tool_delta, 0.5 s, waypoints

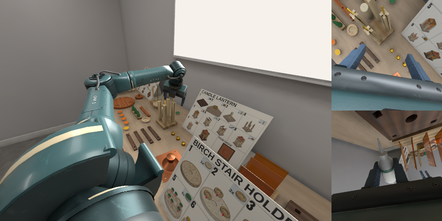R 534 436 124, -27 52 81, -95 0 -31, 29. L 46 302 636, -1 89 45, 90 20 -38, 92. Base. Head 57 30. Camera 559, 0 50 87, 100 0 0

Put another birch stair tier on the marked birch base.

R500500500500500500472 L540308563511519450500
